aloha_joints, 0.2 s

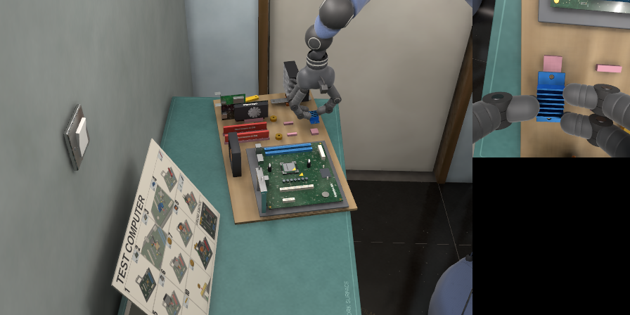R joints 127 33 -122 106 -72 26 146, 748 -192 859, 0 1 -100, 98 22 0, 20, tips 0 -23 159, 15 20 161, -15 20 160. Torso joints 425. Base. Camera 831 1217 1939, 8 -74 -67, -100 -9 -3
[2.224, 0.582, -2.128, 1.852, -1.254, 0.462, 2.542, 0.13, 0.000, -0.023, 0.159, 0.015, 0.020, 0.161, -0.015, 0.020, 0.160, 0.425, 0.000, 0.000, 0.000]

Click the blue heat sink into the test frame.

[2.215, 0.516, -2.089, 1.863, -1.241, 0.468, 2.629, 0.04, 0.000, -0.014, 0.154, 0.015, 0.012, 0.157, -0.015, 0.012, 0.156, 0.425, 0.000, 0.000, -0.001]
